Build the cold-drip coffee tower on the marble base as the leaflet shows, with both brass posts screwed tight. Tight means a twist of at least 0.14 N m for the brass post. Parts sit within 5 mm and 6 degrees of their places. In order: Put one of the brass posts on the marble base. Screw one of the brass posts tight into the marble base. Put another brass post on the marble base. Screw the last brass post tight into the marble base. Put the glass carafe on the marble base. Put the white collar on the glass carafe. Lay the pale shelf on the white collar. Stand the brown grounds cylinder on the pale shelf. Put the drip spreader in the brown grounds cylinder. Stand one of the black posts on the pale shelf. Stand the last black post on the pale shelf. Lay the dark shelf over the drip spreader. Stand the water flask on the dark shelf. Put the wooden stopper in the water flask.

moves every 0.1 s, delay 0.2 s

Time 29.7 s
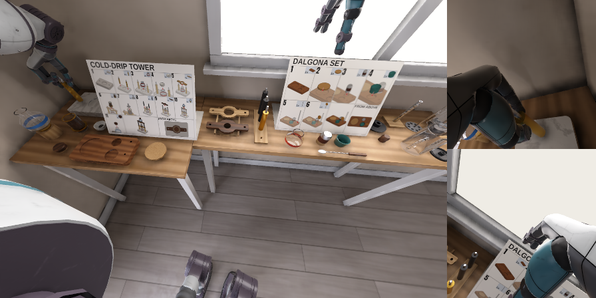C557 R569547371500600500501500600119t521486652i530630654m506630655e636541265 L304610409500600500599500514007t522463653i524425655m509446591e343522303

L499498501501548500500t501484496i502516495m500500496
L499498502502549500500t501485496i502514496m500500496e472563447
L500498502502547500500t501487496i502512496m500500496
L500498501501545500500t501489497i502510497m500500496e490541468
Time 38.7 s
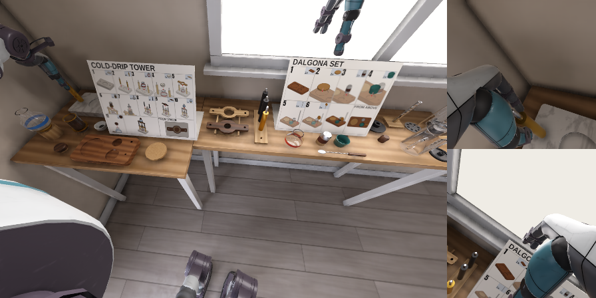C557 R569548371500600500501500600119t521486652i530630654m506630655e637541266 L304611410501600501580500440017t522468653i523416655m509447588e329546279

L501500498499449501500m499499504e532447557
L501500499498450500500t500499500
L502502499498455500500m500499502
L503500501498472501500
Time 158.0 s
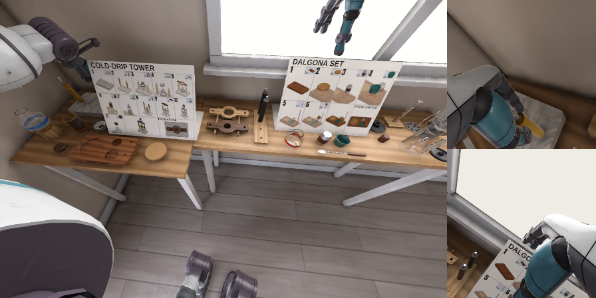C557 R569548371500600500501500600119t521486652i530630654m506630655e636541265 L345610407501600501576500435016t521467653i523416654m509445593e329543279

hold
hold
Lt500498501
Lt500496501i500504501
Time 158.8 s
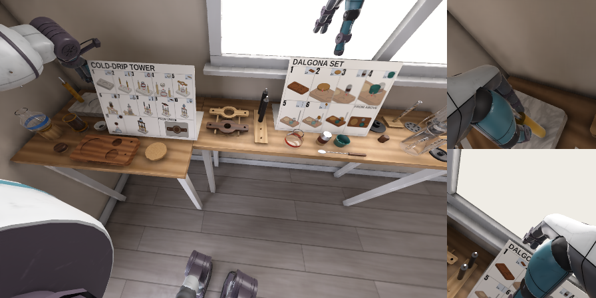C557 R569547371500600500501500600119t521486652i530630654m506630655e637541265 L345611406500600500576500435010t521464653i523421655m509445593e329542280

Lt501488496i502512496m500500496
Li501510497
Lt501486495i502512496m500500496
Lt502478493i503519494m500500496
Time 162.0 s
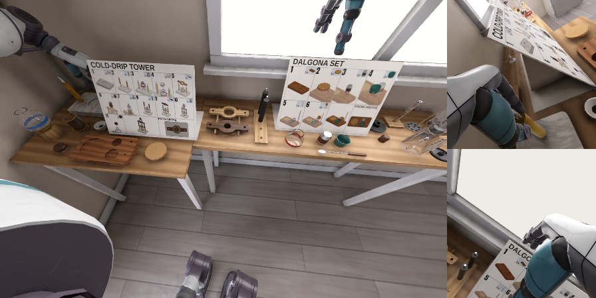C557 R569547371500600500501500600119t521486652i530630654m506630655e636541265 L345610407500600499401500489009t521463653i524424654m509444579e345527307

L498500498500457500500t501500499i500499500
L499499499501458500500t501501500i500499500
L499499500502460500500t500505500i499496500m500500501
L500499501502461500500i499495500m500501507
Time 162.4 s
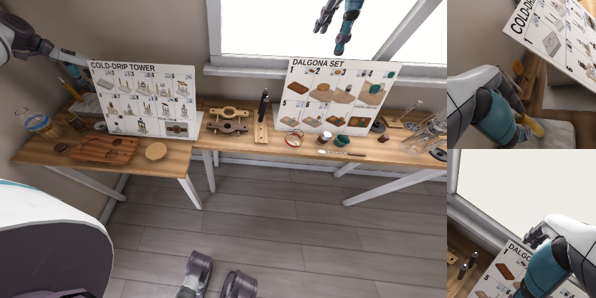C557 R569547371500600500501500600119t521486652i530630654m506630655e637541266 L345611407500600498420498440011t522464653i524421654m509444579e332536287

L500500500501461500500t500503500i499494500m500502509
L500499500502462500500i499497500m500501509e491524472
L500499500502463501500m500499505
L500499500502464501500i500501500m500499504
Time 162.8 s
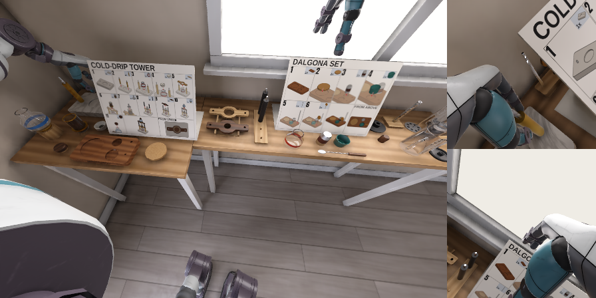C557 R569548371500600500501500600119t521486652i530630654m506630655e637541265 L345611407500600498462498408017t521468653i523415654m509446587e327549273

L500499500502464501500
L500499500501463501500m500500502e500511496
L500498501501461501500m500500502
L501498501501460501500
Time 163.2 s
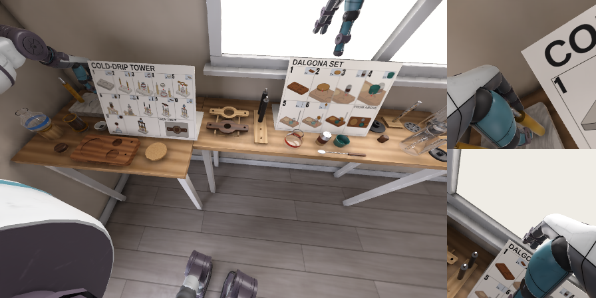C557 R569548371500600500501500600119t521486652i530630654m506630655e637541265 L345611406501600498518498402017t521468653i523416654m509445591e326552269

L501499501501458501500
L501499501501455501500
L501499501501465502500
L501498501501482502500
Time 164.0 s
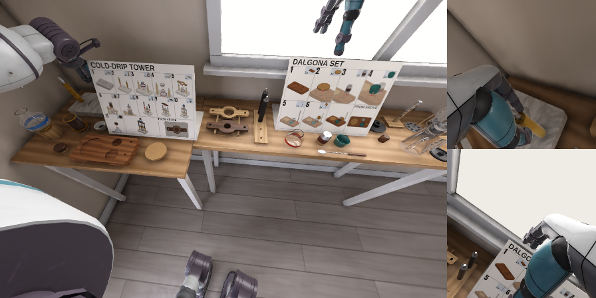C557 R569547371500600500501500600119t521486652i530630654m506630655e637541265 L345611406500600500576500435017t521468653i523416654m509445592e329543279

Lt500499500
Lt500496500i501504500
hold
L500500500t500496500
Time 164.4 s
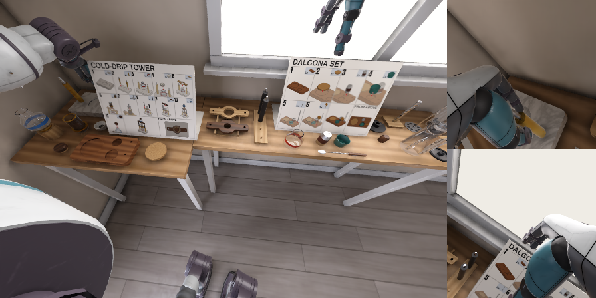C557 R569547371500600500501500600119t521486652i530630654m506630655e637541265 L345611406500600500576500435014t522466653i523418654m509445592e329543279

Lt500497500i500503500
Lt499500500i500503500
Lt500502500i500503500
Lt500499500i500499500
Lt501491498i501506498m500501499
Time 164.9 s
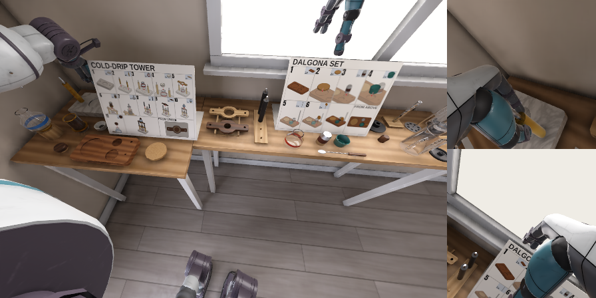C557 R569547371500600500501500600119t521486652i530630654m506630655e637541265 L345611406500600500576500435011t521465653i524422655m509445592e329543279

Lt502480495i503516495m500501496
Lt503472491i504525491
Lm500500496
Lm500500496
Lt503474491m500500496
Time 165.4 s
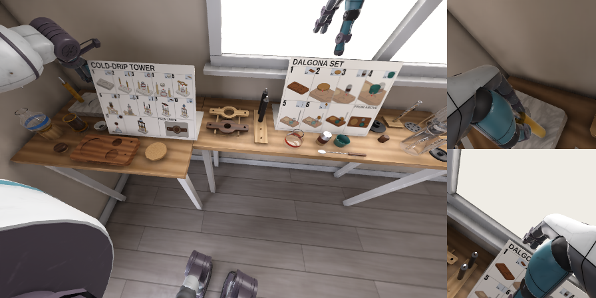C557 R569547371500600500501500600119t521486652i530630654m506630655e637541265 L345611406500600500576500435006t522461653i524425654m509446589e329543280

L500500500499501500500m500500496
L500500500499507500500m500500496
L500500501500516500500
L499500500500529499500t503475491m500500496
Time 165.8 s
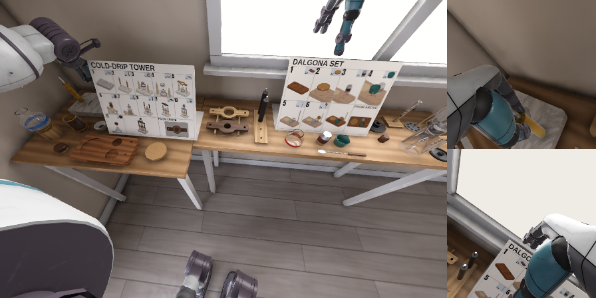C557 R569547371500600500501500600119t521486652i530630654m506630655e636541265 L345611406500600499574499432006t521461653i524425654m509446583e329544279

L499500500500539499500i504522492m500499497e493525475
L499500500501542499500
L499500500501540499500t503476492i504521492m500499499
L500500500501538499500
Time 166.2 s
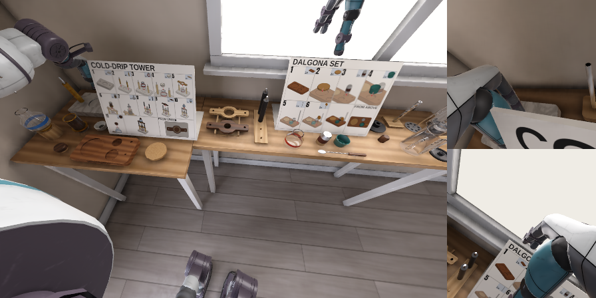C557 R569547371500600500501500600119t521486652i530630654m506630655e637541265 L345611407500600499541499409006t521461653i524425654m509445580e327552271

L500500500500538499500
L500499500500537499500t503477492
L500499500500537499500t503478493
L500500500500538499500i502521493
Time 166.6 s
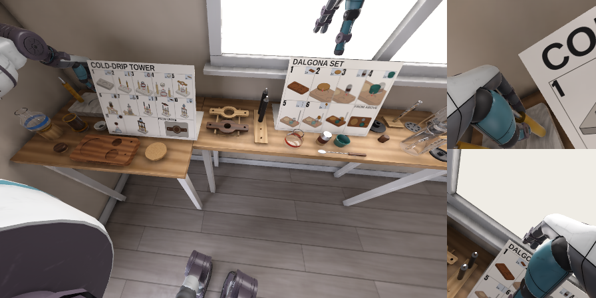C557 R569547371500600500501500600119t521486652i530630654m506630655e637541265 L345611407499600499487499401006t521461653i525424654m509444579e326554270

L500500500499538499500
L501500500499538499500
L500500500499539499500t503480493i503520493
L500500500499540499500t503481494i503518494e524445550
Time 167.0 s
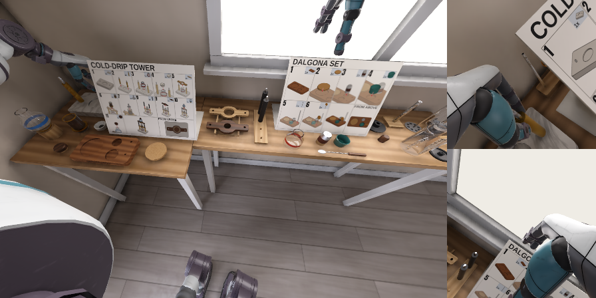C557 R569547371500600500501500600119t521486652i530630654m506630655e637541265 L345611407500600500434500425006t521461653i524424654m509444579e329545279

L501500500499538500500t503482494i503517494
L502501500499536500500
L501501501499535500500t503483495
L501501500499529500500t503482494
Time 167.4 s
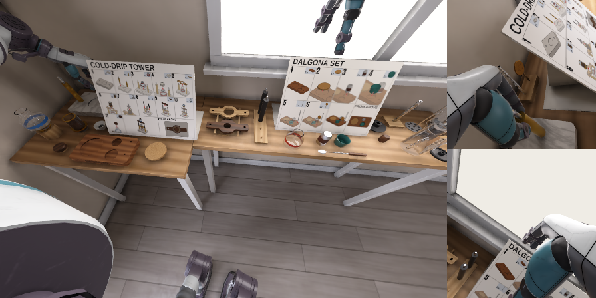C557 R569547371500600500501500600119t521486652i530630654m506630655e636541265 L345610407500600501407500464006t521461653i524424654m509444579e339527298

L502501500499516500500t502481494i503519493
Lt502479493i503520493
L501501499499501501500t502477492i503521492
Lt503476492i504522492
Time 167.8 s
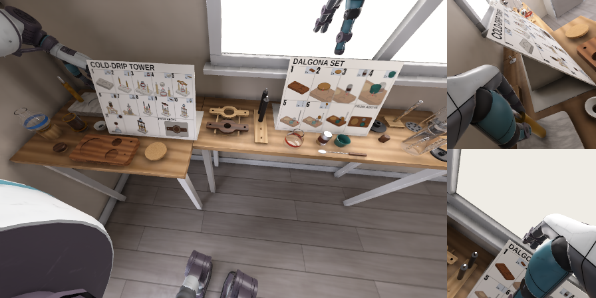C557 R569547371500600500501500600119t521486652i530630654m506630655e636541265 L345610407501600501400501495007t522461653i524424654m509444579e347526308

L501501500
L501501500499497500500t502485496i502513496
L500501500499491500500t500497499i500502499
L500501499499482500500t500501500i499499500e480507474
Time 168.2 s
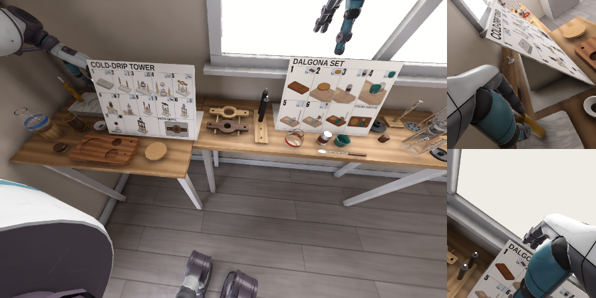C557 R569547371500600500501500600119t521486652i530630654m506630655e637541265 L345610407500600500400500496006t522461653i524425654m509444579e347526309

L499500499500471501500
L498500499500462500500t501500500i500499500
L498500499501459500500t501500500i500499500
L499500499501459500500t501503500i500497500
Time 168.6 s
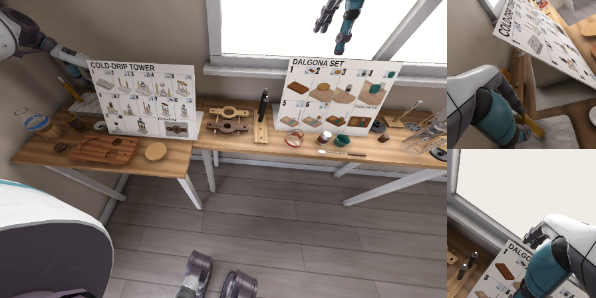C557 R569548371500600500501500600119t521486652i530630654m506630655e637541265 L345611407499600498409499459010t521463653i523422654m509444579e337530295

L500500500502460500500t500503500e477547452
L500500501502461500500i499498499
L499499500501462500500t500502500i500499500m500501503
L500498500502463500500i500498500m500500507
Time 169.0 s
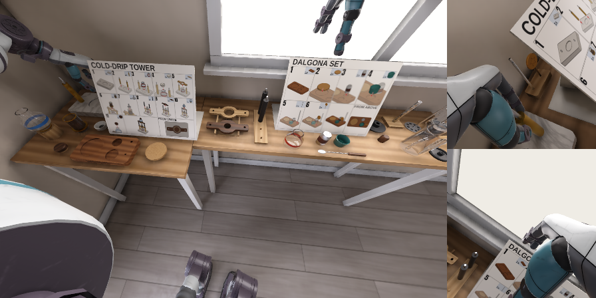C557 R569547371500600500501500600119t521486652i530630654m506630655e637541265 L345611407500600498439499421014t522466653i523419654m509444579e328546277

L500499500502463501500t500502500i500498501m500500507
L500500500501464501500m499500508
L500499500501464500500m499500507e500512495
L500500500501462501500m500501505
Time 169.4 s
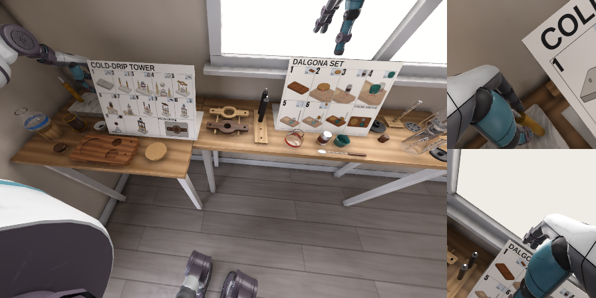C557 R569547371500600500501500600119t521486652i530630654m506630655e637541265 L345611407500600499487499401016t521467653i523417654m509445586e326552269

L500500500501459501500m500500503
L501500500500457501500i499500500m500500502
L501500500500455501500
L501499501500460502500
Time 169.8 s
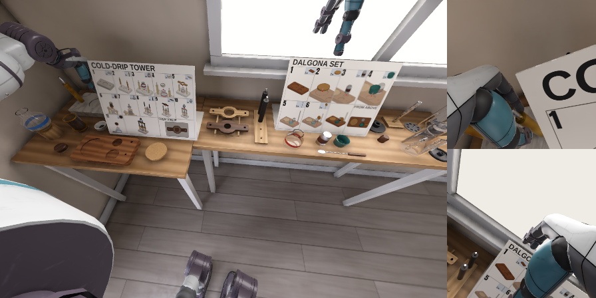C557 R569548371500600500501500600119t521486652i530630654m506630655e637541265 L345611406502600499547499412017t521468653i523416655m509446592e327552272

L500499501500475502500
hold
L499500499
hold
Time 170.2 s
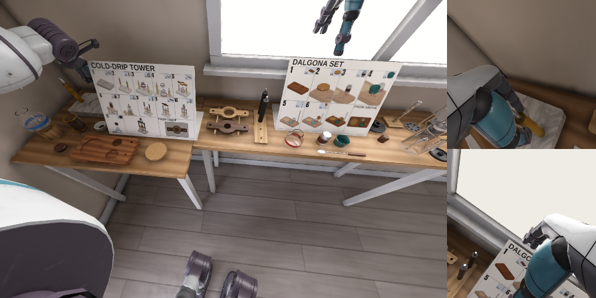C557 R569548371500600500501500600119t521486652i530630654m506630655e636541265 L345611407501600500576500435017t521468653i523416655m508446593e329543279

hold
Li500501500
Lt500497500i501504500
Lt500496500i501505500
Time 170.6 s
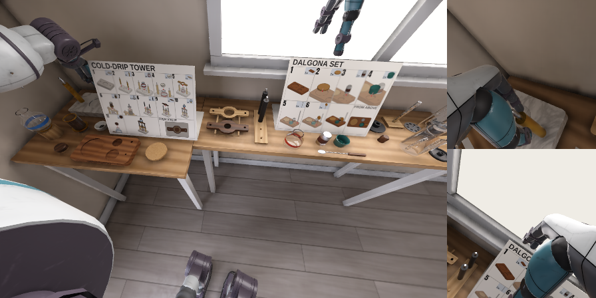C557 R569548371500600500501500600119t521486652i530630654m506630655e637541265 L345611406500600500576500435017t521468653i523416655m508446593e329543280

L500500500i501505500
Lt500497500i500505500
Lt500497500
Lt500501500i500501500
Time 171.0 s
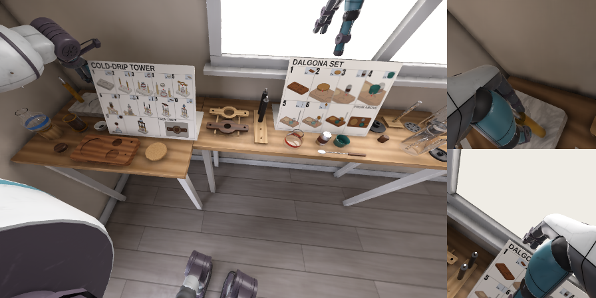C557 R569548371500600500501500600119t521486652i530630654m506630655e637541265 L345611407500600500576500435010t522464653i524422655m508445593e329543280

Lt500493498i501508497m500500498
Lt502482495i503518494m500501496
Lt503474491i505525490
Lm500500496
Lt503474491i504525490m500500496
Lm500500496
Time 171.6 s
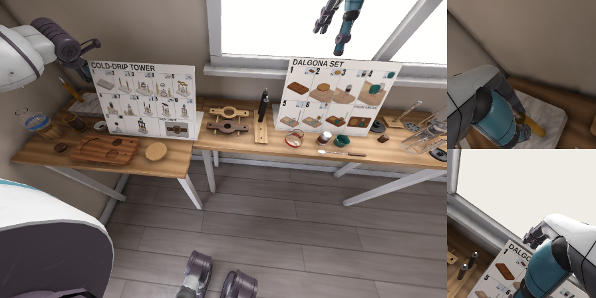C557 R569548371500600500501500600119t521486652i530630654m506630655e637541265 L345611406500600500576500435006t521462652i526425654m508446589e329543280

L500499501500505500500t504475492m500500496
L500499500500512500500t505476492i502523491m500500496
L500500500500523499500t506477493i503522492m500500496
L500500500500535499500t505478493i503521492m500500496
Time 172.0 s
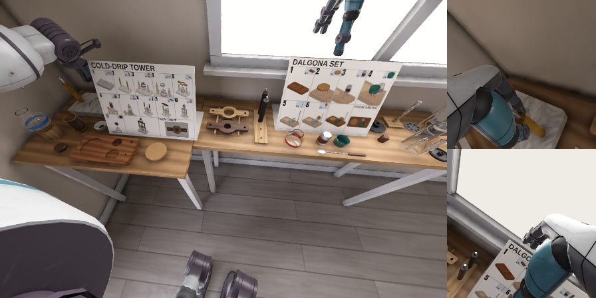C557 R569548371500600500501500600119t521486652i530630654m506630655e637541265 L345611407500600500573500432006t520462652i525426654m509446584e328545278

L499500500500541500500t505480494i503520493m500499497
L500500500501541500500t504481494i502519493
L500500500501539499500i503518494m500499498e497508488
L500500500500538498500t503482495m500499499
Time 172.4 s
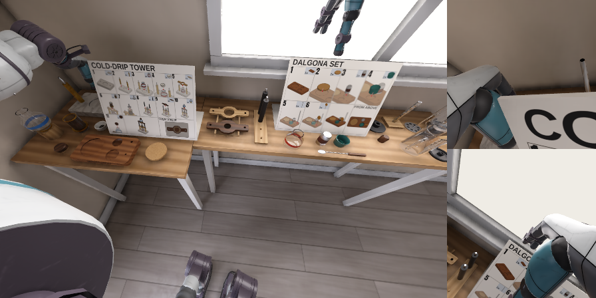C557 R569548371500600500501500600119t521486652i530630654m506630655e637541265 L345611407499600499533499406006t522462653i524425654m509445580e327555270

L500499500500538499500
L500499500500537499500
L500500499500537499500
L501500499499538499500t503483495i503517494
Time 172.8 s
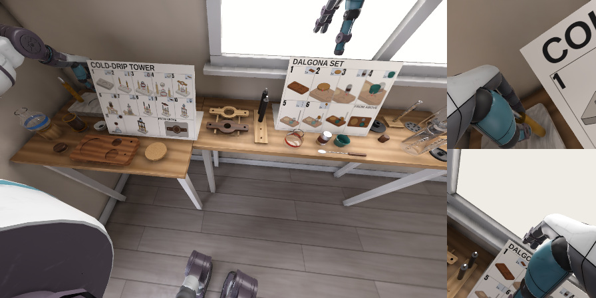C557 R569547371500600500501500600119t521486652i530630654m506630655e637541265 L345611407499600500473500404007t522462653i524424654m509444578e327554270

L501500499499538499500t502485495
L501500499499538499500i502516495
L500500499499538499500t503485496e519447545
L500500500499538500500t504484495i503518494e527451552
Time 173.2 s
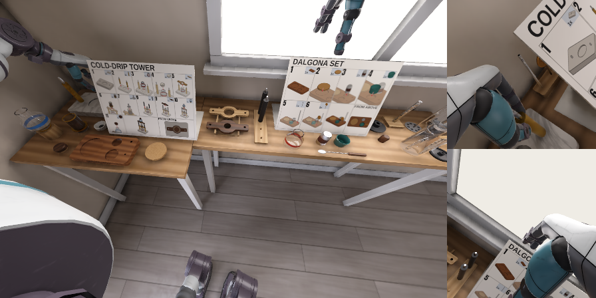C557 R569547371500600500501500600119t521486652i530630654m506630655e637541265 L345611407500600500433500426007t521461652i524424655m509444579e330542281

L501501500499538500500t503483495i503520493
L502501500499537500500t502484495i503519493
L502501500499534500500
L501501500499521500500
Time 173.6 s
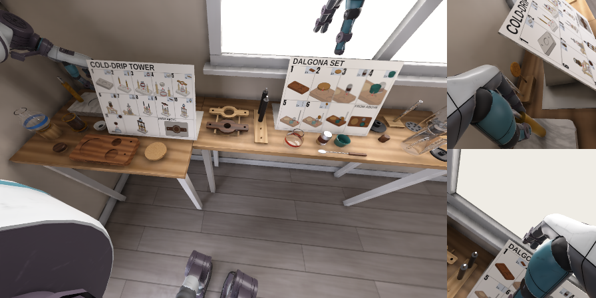C557 R569547371500600500501500600119t521486652i530630654m506630655e636540265 L345610407500600501404501471007t522461652i524424655m509444579e341527301

Lt503482495i503519494
L500501499t503479494i504520493
Lt503478493i504522492
L500501500499499501500t502484496i502515495
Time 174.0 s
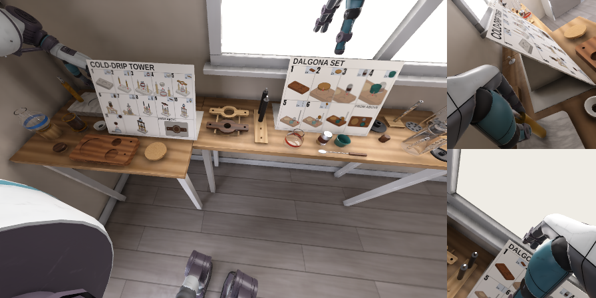C557 R569547371500600500501500600119t521486652i530630654m506630655e636541265 L345610407501600501400501495007t522462653i524425654m509444579e347526309

L501501499499493500500t501496499i500504499e491504489
L500501499499484500500t500501500i499500500e481509476
L498501499500470500500i500499500e468516457
L498501499500460501500t501500500i499499500
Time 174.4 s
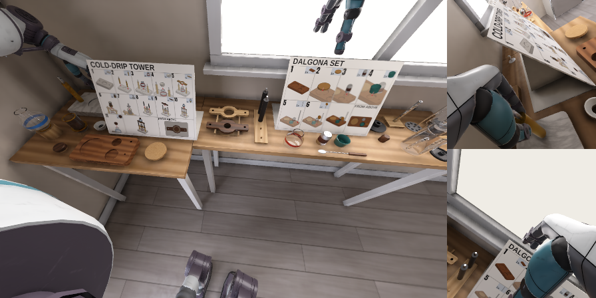C557 R569548371500600500501500600119t521486652i530630654m506630655e636541265 L345611407500600499401500489009t521463653i524425654m509444579e344528305

L498500499501457500500t502500500i500499500
L499499499501459500500t501503500i500498500
L499499500501460500500t501504500i500496499
L500499501502462500500t500502500
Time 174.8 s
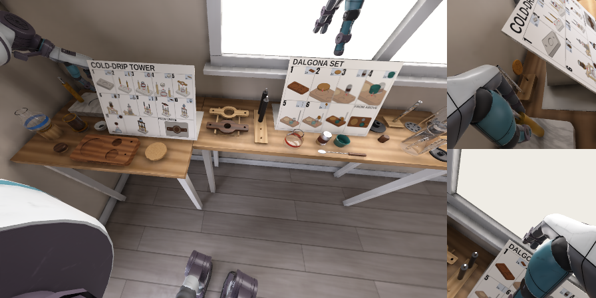C557 R569547371500600500501500600119t521486652i530630654m506630655e637541266 L345611407500600498420499440011t522464653i523421655m509444579e331538285

L500499501502463500500i499498499e489526468
L500499500502464500500t499500500i499498500m500501506
L500499500502464501500t499501500m500502509
L501499500502464501500m500502509
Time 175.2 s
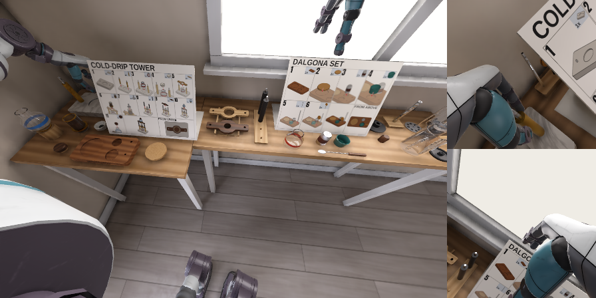C557 R569547371500600500501500600119t521486652i530630654m506630655e637541265 L345611407500600498461498408015t522466653i523418654m509444579e327549272

L501499500501464501500i500499501m500502505
L500499500501462501500m500501504e501505501
L500499501501461501500m500500503
L501499501501459501500
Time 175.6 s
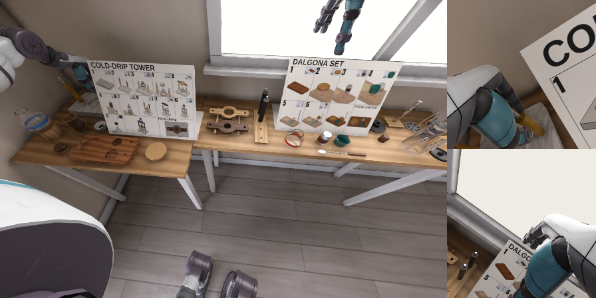C557 R569547371500600500501500600119t521486652i530630654m506630655e637541265 L345611406501600498510498401016t522467653i523416655m509447588e326551269

L501500500500457501500m500499502
L501499501500457501500m500499502
L501498501501472502500
L500499501500488502500
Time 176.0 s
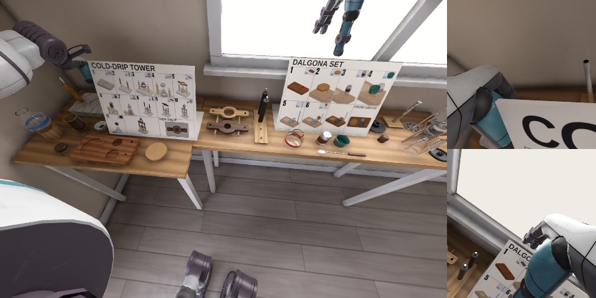C557 R569548371500600500501500600119t521486652i530630654m506630655e637541265 L345612406502600499564498423016t522467653i523416655m509447591e328545277

hold
hold
hold
hold
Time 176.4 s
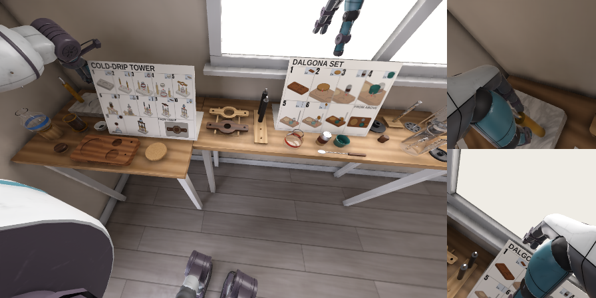C557 R569548371500600500501500600119t521486652i530630654m506630655e637541265 L345611407500600499576499435016t522467653i523416655m509446592e329542280

Lt500498501i500505500
Lt500496501i501506500
Lt500496500i501506500
Lt500494500i501506500
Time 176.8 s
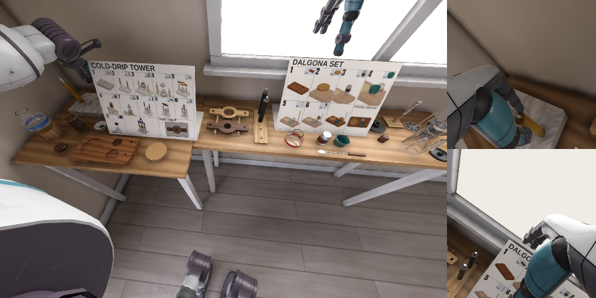C557 R569548371500600500501500600119t521486652i530630654m506630655e637541265 L345611407500600499576499435015t522467653i523418655m509446592e329542280

Lt500494500i501506500
Lt499500500i500504500
Lt500490497i501510497m500500499
Lt502480493i503520492m500500496
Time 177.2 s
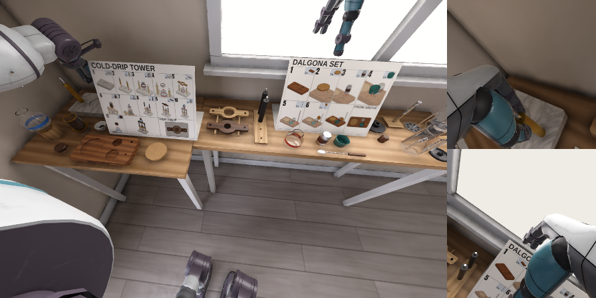C557 R569548371500600500501500600119t521486652i530630654m506630655e637541265 L345611407500600499576500435008t522463654i524423656m509446592e329542280

Lt503471489i505528488
Lt503472490i505526489m500500496
L501499500501504500500t503471490i505527489m500500496
L502498500501511500500m500500496
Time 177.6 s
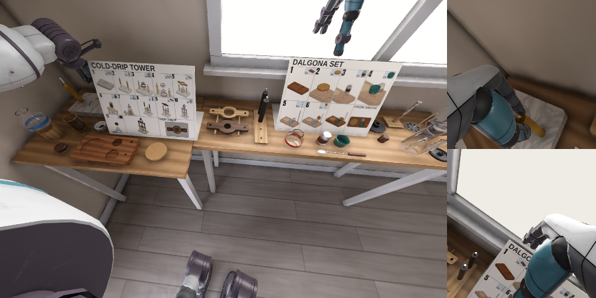C557 R569548371500600500501500600119t521486652i530630654m506630655e637541265 L345611406500600499576499435006t521462653i525425655m509446588e329542280

L502498501501522500500t505472490m500500496
L501498501500534500500
L501498500500540500500t508473491m500500496e493521475
L501498500501540499500
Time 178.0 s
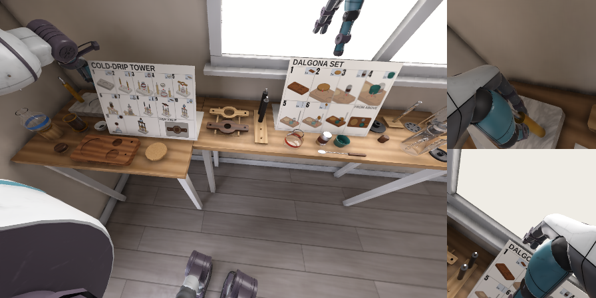C557 R569548371500600500501500600119t521486652i530630654m506630655e637541265 L346611407499600500560500420005t518461653i527425655m509446584e327549274

L501498500501539499500e497507489
L501498500500537499500t509473490m500499498
L501498500500536499500
L501498500500536499500
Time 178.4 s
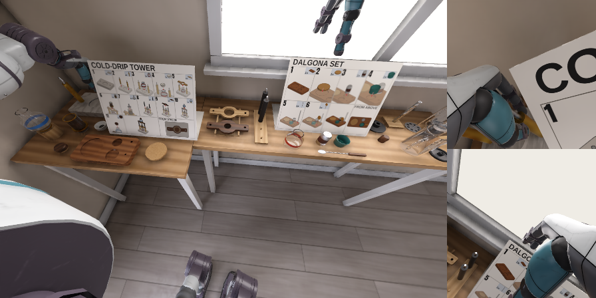C557 R569548371500600500501500600119t521486652i530630654m506630655e637541265 L346612407499600500502500400005t518461653i527425655m509446580e326552269

L501498500500536500500t510473490m500499499
L502498500499536500500
L502498500499534499500
L502498500499530499500
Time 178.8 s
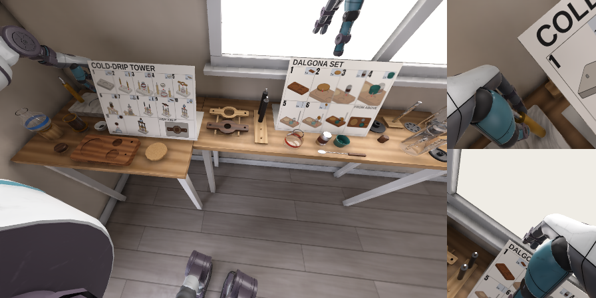C557 R569548371500600500501500600119t521486652i530630654m506630655e637541265 L346612407499600501453500412006t520461653i528425655m509444579e327549273

L502498499500527500500
L502498499500526500500t509472490
L502498499499526500500e514472532
L502498499498526500500
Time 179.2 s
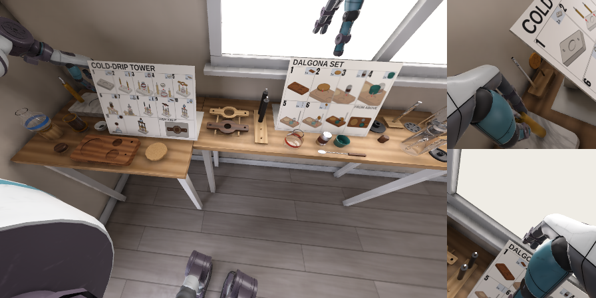C557 R569548371500600500501500600119t521486652i530630654m506630655e637541265 L346612407500600501425501433006t521461653i527425655m509444579e331539284

L503499498498526500500e520480535
L503499498499527500500
L503499498499527500500
L503499498499527501500
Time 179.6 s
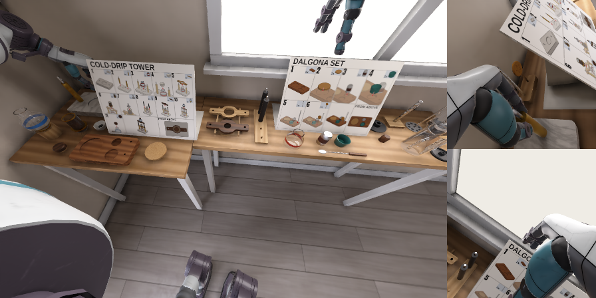C557 R569547371500600500501500600119t521486652i530630654m506630655e637541265 L345611407500600501407501464007t526462653i527425655m509444579e339530297

L503500498498520501500
L503500497498510500500
L502500497498503500500t499471490
hold
